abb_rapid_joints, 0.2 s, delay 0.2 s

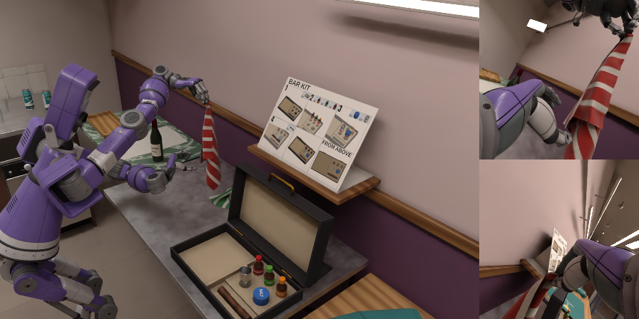R joints 139 -13 -70 28 3 -110 68, 662 -104 475, 31 -56 -77, 37 -68 64, 0, tips 14 37 124, 19 50 125, 4 50 126, -12 47 122. L joints 82 -8 -76 85 -45 -112 136, 584 -85 197, 96 -7 -27, -18 -90 -41, 62, tips 15 -9 125, 21 -85 125, 4 -85 125, -13 -86 122. Torso joints 411. Base. Camera -170 -1491 1077, 51 71 -48, 81 -59 0
T_ROB_R: MoveAbsJ [138.7,-13.4,-70.3,28.1,3.0,-109.7,68.3], vmax, fine, tool0;
T_ROB_R: g_MoveTo 0.0;
T_ROB_R: Set_thumb [13.7,36.7,124.5];
T_ROB_R: Set_index [18.6,50.3,125.0];
T_ROB_R: Set_middle [4.5,50.4,126.2];
T_ROB_R: Set_ring [-12.4,46.8,121.9];
T_ROB_L: MoveAbsJ [81.7,-7.9,-75.9,84.7,-45.3,-111.7,136.3], vmax, fine, tool0;
T_ROB_L: g_MoveTo 61.8;
T_ROB_L: Set_thumb [15.0,-8.5,124.5];
T_ROB_L: Set_index [20.8,-85.2,125.3];
T_ROB_L: Set_middle [4.0,-85.4,125.1];
T_ROB_L: Set_ring [-12.8,-85.9,121.6];
Set_torso [411.3];
Set_base [0.0,0.0,0.0];

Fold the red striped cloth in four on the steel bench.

T_ROB_R: MoveAbsJ [138.8,-13.4,-70.3,28.2,3.0,-109.8,68.3], vmax, fine, tool0;
T_ROB_R: Set_thumb [17.5,60.0,115.1];
T_ROB_R: Set_index [19.3,38.1,119.6];
T_ROB_R: Set_middle [4.6,42.8,121.5];
T_ROB_L: MoveAbsJ [88.3,-13.9,-78.3,65.4,-36.8,-110.5,146.0], vmax, fine, tool0;
T_ROB_L: g_MoveTo 62.2;
T_ROB_L: Set_thumb [15.2,-8.2,124.5];
T_ROB_L: Set_index [20.8,-85.4,125.3];
T_ROB_L: Set_middle [4.0,-85.5,125.1];
T_ROB_L: Set_ring [-12.8,-86.1,121.6];
Set_base [0.2,0.0,0.0];
